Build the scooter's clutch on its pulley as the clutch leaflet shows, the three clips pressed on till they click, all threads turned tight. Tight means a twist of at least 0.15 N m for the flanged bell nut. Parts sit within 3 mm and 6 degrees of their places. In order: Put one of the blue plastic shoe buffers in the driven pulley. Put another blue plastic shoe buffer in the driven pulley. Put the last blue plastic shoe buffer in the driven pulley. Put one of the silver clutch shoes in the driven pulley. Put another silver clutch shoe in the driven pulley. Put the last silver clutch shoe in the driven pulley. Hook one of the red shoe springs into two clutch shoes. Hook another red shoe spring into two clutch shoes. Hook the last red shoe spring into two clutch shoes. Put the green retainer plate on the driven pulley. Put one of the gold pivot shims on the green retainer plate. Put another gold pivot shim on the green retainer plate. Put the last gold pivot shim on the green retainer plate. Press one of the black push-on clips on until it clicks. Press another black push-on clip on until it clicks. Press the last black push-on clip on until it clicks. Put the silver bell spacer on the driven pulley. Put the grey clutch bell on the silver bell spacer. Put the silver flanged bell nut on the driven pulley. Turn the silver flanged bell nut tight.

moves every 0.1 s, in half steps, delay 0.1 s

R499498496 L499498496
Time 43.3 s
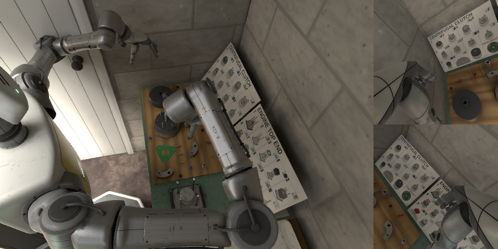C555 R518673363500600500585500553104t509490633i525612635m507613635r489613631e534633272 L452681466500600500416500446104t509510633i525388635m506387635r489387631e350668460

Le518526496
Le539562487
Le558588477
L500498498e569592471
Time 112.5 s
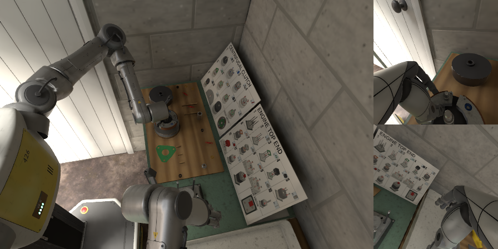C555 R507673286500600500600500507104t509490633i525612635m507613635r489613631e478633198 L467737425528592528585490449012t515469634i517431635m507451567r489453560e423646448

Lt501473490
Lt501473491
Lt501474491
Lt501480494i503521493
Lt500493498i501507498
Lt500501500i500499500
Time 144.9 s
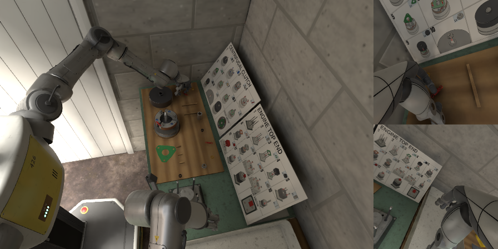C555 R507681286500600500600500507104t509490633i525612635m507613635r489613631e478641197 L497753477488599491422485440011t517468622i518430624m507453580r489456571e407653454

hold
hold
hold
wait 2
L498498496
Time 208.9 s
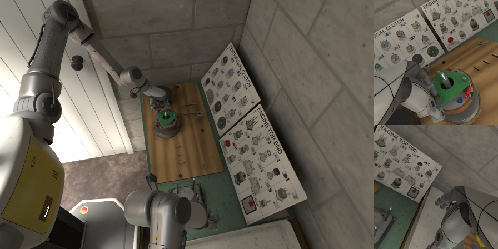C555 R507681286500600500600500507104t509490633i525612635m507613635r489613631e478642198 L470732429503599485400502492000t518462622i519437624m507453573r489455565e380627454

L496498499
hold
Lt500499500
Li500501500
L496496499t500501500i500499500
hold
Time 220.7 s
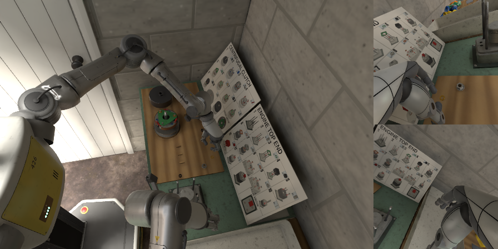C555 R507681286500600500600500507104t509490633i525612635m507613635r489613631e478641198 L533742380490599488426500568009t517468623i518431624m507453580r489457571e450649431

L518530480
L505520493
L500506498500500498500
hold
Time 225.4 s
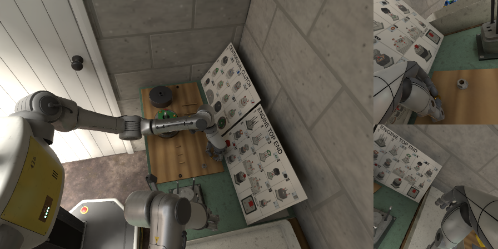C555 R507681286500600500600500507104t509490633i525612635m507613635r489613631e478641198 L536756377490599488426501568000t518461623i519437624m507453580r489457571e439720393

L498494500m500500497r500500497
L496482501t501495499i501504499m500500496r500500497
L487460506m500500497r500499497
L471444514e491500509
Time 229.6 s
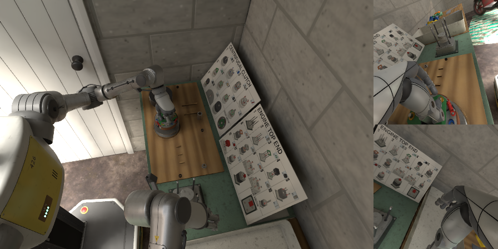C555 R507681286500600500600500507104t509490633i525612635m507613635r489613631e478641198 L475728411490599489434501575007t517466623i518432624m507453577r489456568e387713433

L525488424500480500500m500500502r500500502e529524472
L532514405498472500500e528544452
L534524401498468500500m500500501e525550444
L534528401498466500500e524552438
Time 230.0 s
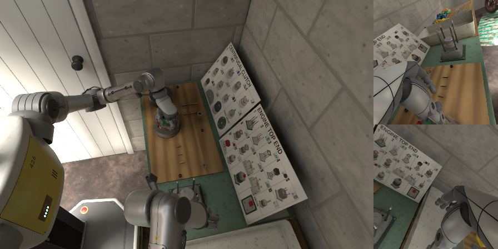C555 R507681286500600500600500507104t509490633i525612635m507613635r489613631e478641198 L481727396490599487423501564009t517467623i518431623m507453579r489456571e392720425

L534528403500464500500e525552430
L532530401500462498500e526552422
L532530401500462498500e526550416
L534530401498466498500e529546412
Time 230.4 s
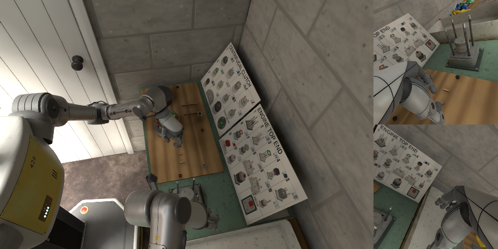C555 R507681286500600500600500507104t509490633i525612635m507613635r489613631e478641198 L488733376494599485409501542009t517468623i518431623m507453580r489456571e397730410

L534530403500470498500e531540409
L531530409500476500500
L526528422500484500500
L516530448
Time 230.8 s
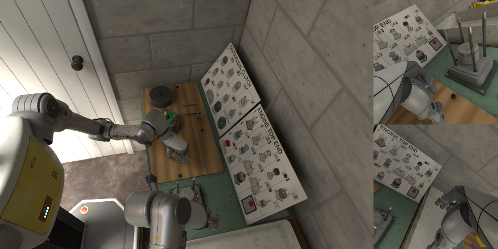C555 R507681286500600500600500507104t509490633i525612635m507613635r489613631e478641198 L495740357497598483403501524009t517468623i518431623m507453580r489456571e403737394

L507532473500498498500
L501522492
hold
hold
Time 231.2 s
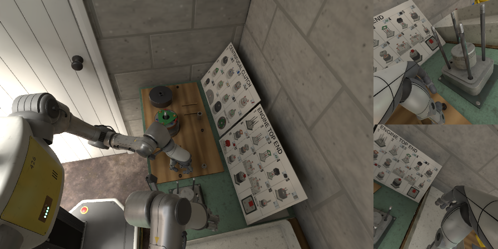C555 R507681286500600500600500507104t509490633i525612635m507613635r489613631e478641198 L497745352497598483402501522009t517468623i518431623m507453580r489456571e402738391

hold
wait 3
L498500502
hold
hold
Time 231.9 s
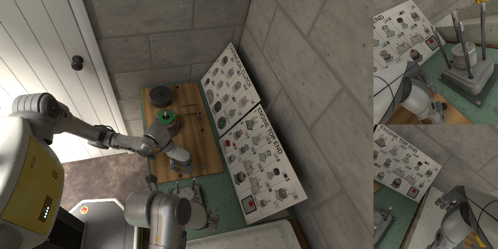C555 R507681286500600500600500507104t509490633i525612635m507613635r489613631e478641198 L497745352498598483402501522009t517468623i518431623m507453580r489456571e401738391

hold
L496516499t500501499i500499500
L494532497
L496540497
L498534498t500501500
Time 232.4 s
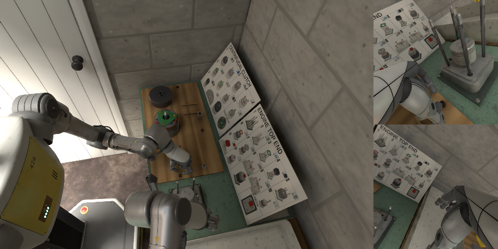C555 R507681286500600500600500507104t509490633i525612635m507613635r489613631e478641198 L497749352498598483402501522010t517468622i518430623m507453580r489456571e398739391

L498528500
L498518500
L498508500
hold
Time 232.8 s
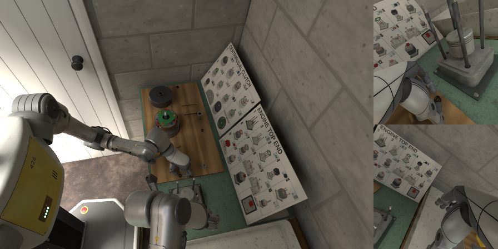C555 R507681286500600500600500507104t509490633i525612635m507613635r489613631e478641198 L497755352498598483402501522011t517469622i518430623m507453580r489456571e396739390

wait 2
Lt500497500i500503500
Lt501496500i501505500
Lt501496500
Lt501496500i501505500
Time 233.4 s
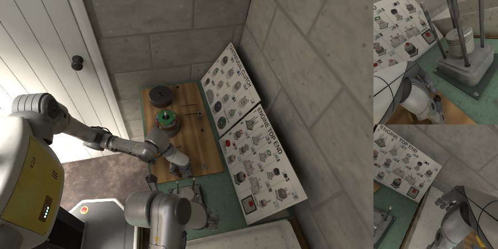C555 R507681286500600500600500507104t509490633i525612635m507613635r489613631e478641198 L497755352498598483402501522007t517466622i519433624m507453580r489456571e396739390

Lt501496500i500505500
Lt501496500i500505500
Lt501496500i500505500
Lt500499500i500501500
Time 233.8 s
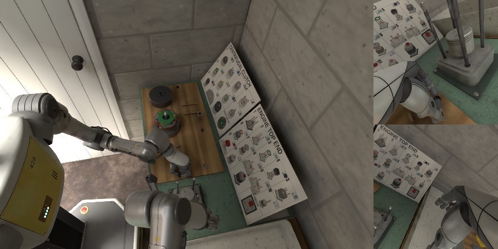C555 R507681286500600500600500507104t509490633i525612635m507613635r489613631e478641198 L497755352498598483402502522001t518462622i519438624m507453580r489456571e396739390

Lt500496499i500504498m500500499r500500499
Lt501495498i501505497m500500496r500500497
L498496500t501494498i501506497
L498490500i501505498m500500496r500500497
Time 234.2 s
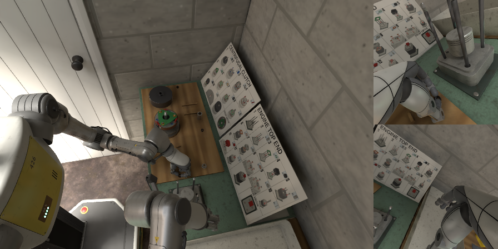C555 R507681286500600500600500507104t509490633i525612635m507613635r489613631e478641198 L497755352498598483402501522000t518462622i519439624m507453577r489456568e396739390

L497474504m500500497r500500497
L494456513m500500497r500500497
L486444534500510500500m500500497r500499497
L476446562500528500500
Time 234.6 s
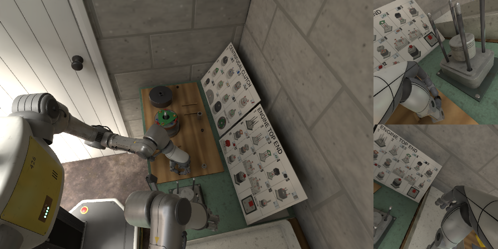C555 R507681286500600500600500507104t509490633i525612635m507613635r489613631e478641198 L496747355497598483403502524000t518462622i519438624m507453573r489456565e398738394

L468452585500544500500m500499497r500499498
L465456593498554500500e494442610
L464456595496558501500m500499498r500499498e495436603
L463456593496558501500
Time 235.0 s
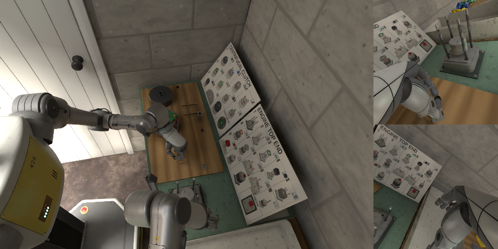C555 R507681286500600500600500507104t509490633i525612635m507613635r489613631e478641198 L489738373492598484417502555000t518462622i519438624m507452570r489455563e397727415

L463456593496546501500
L463456593498532500500
L462458596498518500500
L460460596e471460542
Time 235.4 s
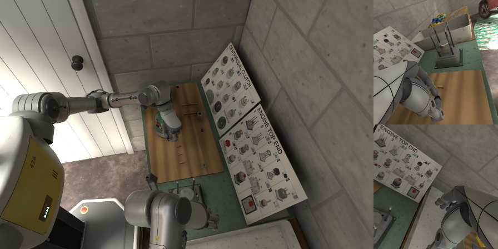C555 R507681286500600500600500507104t509490633i525612635m507613635r489613631e478641198 L481730392489598485433503574000t518462622i519438624m507452569r489454562e392715430

L463464591e470468534
L466474583e471472528
L474492564
L484514534
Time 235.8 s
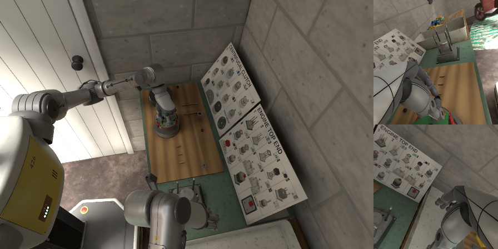C555 R507681286500600500600500507104t509490633i525612635m507613635r489613631e478641198 L475725409489598485433504574000t518462622i519438624m507452569r489454562e385710436

L493522511
L498514500
hold
L498498498
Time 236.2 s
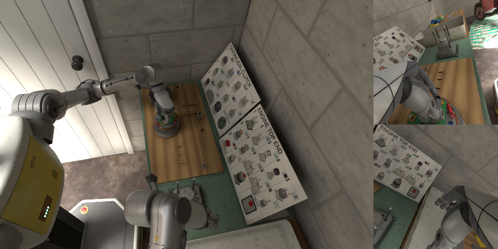C555 R507681286500600500600500507104t509490633i525612635m507613635r489613631e478641198 L474728411488598485433503574000t518462622i519438624m507452569r489454562e384710435

hold
hold
hold
L498496496
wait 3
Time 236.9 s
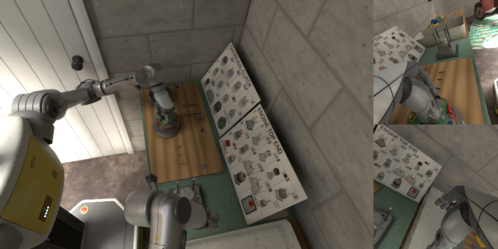C555 R507681286500600500600500507104t509490633i525612635m507613635r489613631e478641198 L474728410488598485433503574000t518462622i519438624m507452569r489454562e384710435

L499502496
L501504496
L501506496
L499504496
L498506496
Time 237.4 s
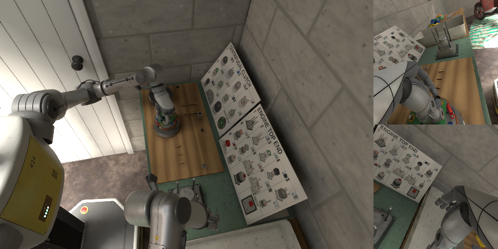C555 R507681286500600500600500507104t509490633i525612635m507613635r489613631e478641198 L475729410488598485433503574000t518462622i519438624m507452569r489454562e384711435

L498506498
L498506498
L498504498
hold
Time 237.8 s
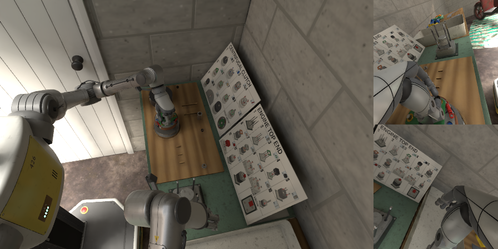C555 R507681286500600500600500507104t509490633i525612635m507613635r489613631e478641198 L474731410488598485433503574000t518462622i519438624m507452569r489454562e384711435

Lt500495498i500504498
Li500503499m500500501r500500501
Lt500496499m500500502r500500502
L498498498t500495498i501504498m500500503r500501503
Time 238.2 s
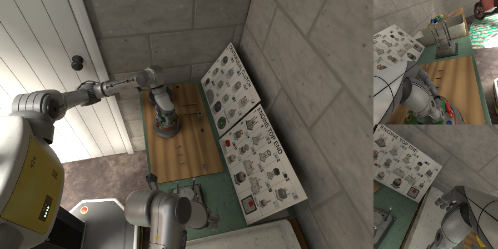C555 R507681286500600500600500507104t509490633i525612635m507613635r489613631e478641198 L475731410488598485433503574000t518462622i519438624m507452570r489454562e384711434

L500504498t501491497i502508496r500501502
L500510498t501487495i502512494m500500499r500500499
L498516498t501484494i502514493r500499497
L498520498t502481492i503516491m500500497
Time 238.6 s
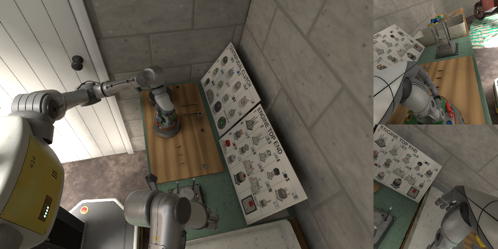C555 R507681286500600500600500507104t509490633i525612635m507613635r489613631e478641198 L475732410488598485433504574001t518462622i519439623m507452571r489455564e384711434

L498526498t502479491i504519489m500499498r500499498
L498532498t503476490i505522487m500499498
Lt503473489i505524486
Lt503470488i505525485r500500499
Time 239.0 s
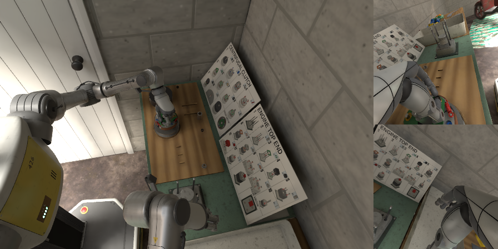C555 R506681286500600500600500507104t509490633i525612635m507613635r489613631e478641198 L475732410489598485433504574002t517463621i519439622m507451568r489454561e384712434

L496518501t503470488
L496508501t503470488i505525485
L496500499t503470487
L498494498t503471486i505526483
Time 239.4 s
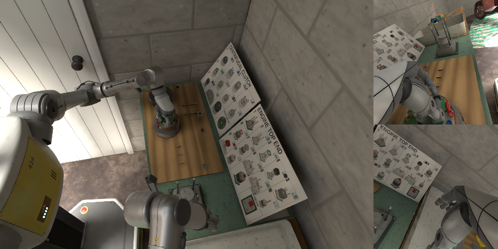C555 R507682286500600500600500507104t509490633i525612635m507613635r489613631e478642198 L475732410488598485433503574001t518462622i520439623m507451568r489454560e384711434

Lt503471486
Lt503471485
Lt503471485
Lt503471485
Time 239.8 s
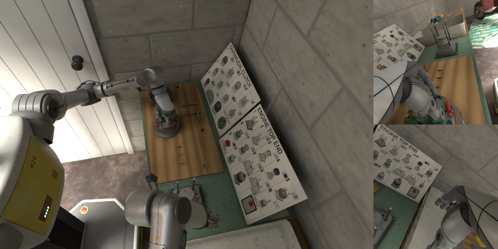C555 R507681286500600500600500507104t509490633i525612635m507613635r489613631e478641198 L475732410488598485433503574001t518462623i519439624m507451568r489454560e384711435

Lt503477490i504521487
L498494498t501492497i501508496
Lt500501500i500499500
L498494498
L498492498t500502500
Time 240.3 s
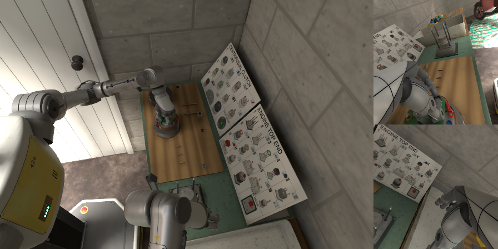C555 R507681286500600500600500507104t509490633i525612635m507613635r489613631e478641198 L475731410488598485433503574001t517462623i519439624m507451568r489454560e384711435

Lt500502500i500497500m500500501r500501501
L498492498t499503500i499495500m500501506r500502505
L498470498t500502499i499496500r500503507
L502444498m500500506r500502507e524484511
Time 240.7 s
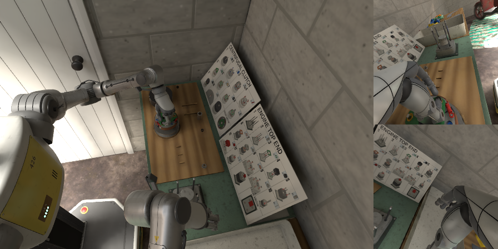C555 R507681286500600500600500507104t509490633i525612635m507613635r489613631e478641198 L475730410488598485433503574005t517465623i519435624m507452572r489455563e384710436

L516426498500502500500m500500506r500500506
L536432501502506500500m500501505r500500504
L563472506502508500500m500501504
L586514507500508500500
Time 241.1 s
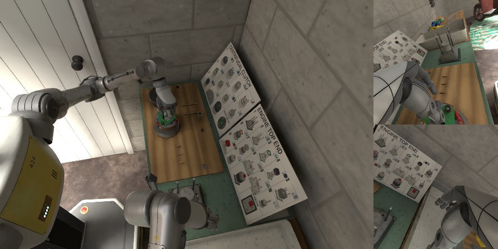C555 R507681286500600500600500507104t509490633i525612635m507613635r489613631e478641198 L480717411488598486435503576006t517465622i518434624m507453579r489457570e395704439

L596540508500508500500
L600544509502510500500
L598542510504510499500
L598542508504510498500
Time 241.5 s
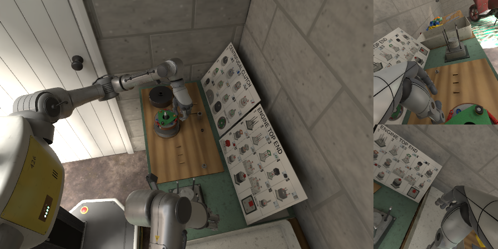C555 R507681286500600500600500507104t509490633i525612635m507613635r489613631e478641198 L500725413486598487440502580006t517465622i518434624m507453580r489457571e414702434

L598544508504508498500
L596546508504506498500
L579552506504506498500
L557558503
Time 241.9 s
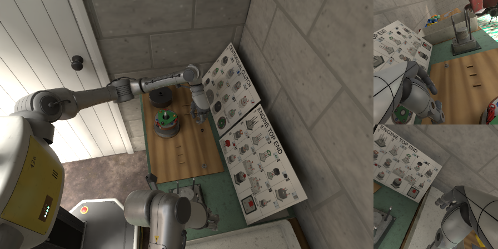C555 R507681286500600500600500507104t509490633i525612635m507613635r489613631e478641198 L519734416485598488445501583006t517465622i518434624m507453580r489457571e433697427

L528556500
L508546499
L498528498
hold
